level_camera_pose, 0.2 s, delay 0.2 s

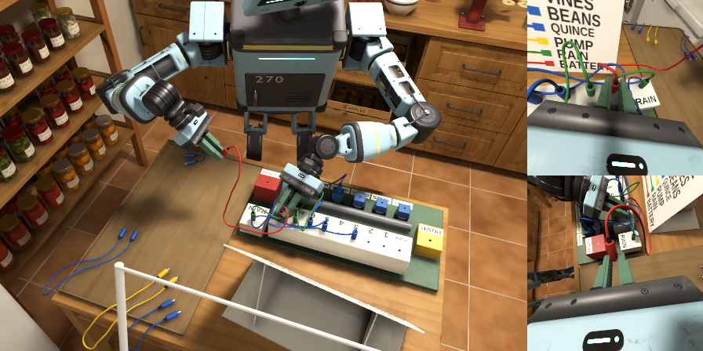R -112 798 821, 68 70 -23, -32 -1 -95, 12. L 59 912 715, -53 52 -67, -78 0 62, 12. Base. Camera 1023, 1 73 68, 100 -1 0
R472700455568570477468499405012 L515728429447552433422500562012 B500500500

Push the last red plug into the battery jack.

R472700455568570477468499405000 L515730428448554434422500562000
